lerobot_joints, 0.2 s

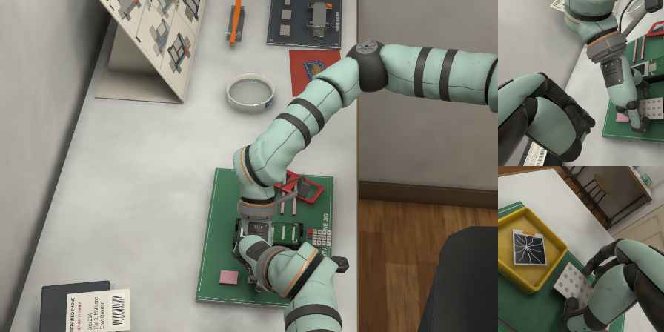R joints 81 34 -72 84 118 -64 -23, 489 32 26, 0 -1 -100, -14 99 -1, 20, tips 13 16 91, 14 62 91, 5 37 55. L joints 90 73 -80 128 66 -49 68, 491 104 142, 16 -13 -98, -76 62 -21, 0, tips 18 -37 68, 15 -38 104, 5 -37 63. Torso joints 205. Base. Camera 343 795 1185, 14 -65 -75, -97 -23 1
{"right_j1.pos": 80.5, "right_j2.pos": 34.5, "right_j3.pos": -71.8, "right_j4.pos": 84.3, "right_j5.pos": 118.1, "right_j6.pos": -64.3, "right_j7.pos": -23.5, "right_grip.pos": 25, "right_thumb_x.pos": 13.4, "right_thumb_y.pos": 16.1, "right_thumb_z.pos": 90.5, "right_index_x.pos": 13.7, "right_index_y.pos": 61.8, "right_index_z.pos": 91.1, "right_middle_x.pos": 5.4, "right_middle_y.pos": 36.5, "right_middle_z.pos": 55.1, "left_j1.pos": 90.4, "left_j2.pos": 73.5, "left_j3.pos": -80.2, "left_j4.pos": 127.6, "left_j5.pos": 65.6, "left_j6.pos": -49.0, "left_j7.pos": 68.0, "left_grip.pos": 0, "left_thumb_x.pos": 17.6, "left_thumb_y.pos": -36.6, "left_thumb_z.pos": 67.6, "left_index_x.pos": 15.2, "left_index_y.pos": -37.6, "left_index_z.pos": 103.7, "left_middle_x.pos": 5.0, "left_middle_y.pos": -37.0, "left_middle_z.pos": 62.9, "t1.pos": 204.8, "forward.pos": 0.0, "left.pos": 0.0, "turn_left.pos": 0.0}

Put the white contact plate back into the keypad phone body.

{"right_j1.pos": 82.0, "right_j2.pos": 35.9, "right_j3.pos": -71.3, "right_j4.pos": 86.0, "right_j5.pos": 119.4, "right_j6.pos": -65.5, "right_j7.pos": -21.9, "right_grip.pos": 7, "right_thumb_x.pos": 13.3, "right_thumb_y.pos": 18.3, "right_thumb_z.pos": 89.5, "right_index_x.pos": 13.8, "right_index_y.pos": 57.2, "right_index_z.pos": 89.8, "right_middle_x.pos": 5.4, "right_middle_y.pos": 37.0, "right_middle_z.pos": 54.5, "left_j1.pos": 90.4, "left_j2.pos": 73.5, "left_j3.pos": -80.2, "left_j4.pos": 127.6, "left_j5.pos": 65.6, "left_j6.pos": -49.1, "left_j7.pos": 68.1, "left_grip.pos": 0, "left_thumb_x.pos": 17.6, "left_thumb_y.pos": -37.0, "left_thumb_z.pos": 67.6, "left_index_x.pos": 15.0, "left_index_y.pos": -39.5, "left_index_z.pos": 104.0, "left_middle_x.pos": 5.0, "left_middle_y.pos": -37.0, "left_middle_z.pos": 62.8, "t1.pos": 204.9, "forward.pos": 0.0, "left.pos": 0.0, "turn_left.pos": 0.0}
